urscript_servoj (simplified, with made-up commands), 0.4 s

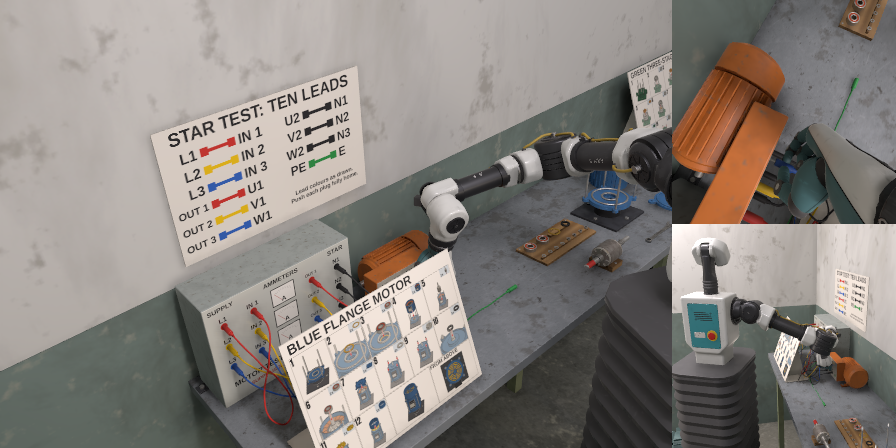R joints -8 68 95 -125 77 -7, 380 -484 98, 68 -1 -73, -69 -32 -65, 0, tips 18 38 105, 19 57 107, 6 46 62, -10 43 55, -22 42 51. Torso joints 448. Base. Camera 763 639 1004, -15 -84 -52, -97 24 -9
servoj([-0.1471, 1.1916, 1.6630, -2.1817, 1.3496, -0.1203])
rq_move(255)
set_thumb([0.018, 0.038, 0.105])
set_index([0.019, 0.057, 0.107])
set_middle([0.006, 0.046, 0.062])
set_ring([-0.010, 0.043, 0.055])
set_little([-0.022, 0.042, 0.051])
set_torso([0.448])
set_base([0.000, 0.000, 0.0000])

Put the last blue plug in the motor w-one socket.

servoj([-0.1220, 1.1878, 1.6095, -2.1735, 1.3432, -0.1720])
set_thumb([0.020, 0.055, 0.094])
set_index([0.022, 0.040, 0.094])
set_ring([-0.010, 0.044, 0.055])
set_little([-0.021, 0.042, 0.051])
set_base([0.000, 0.000, -0.0002])
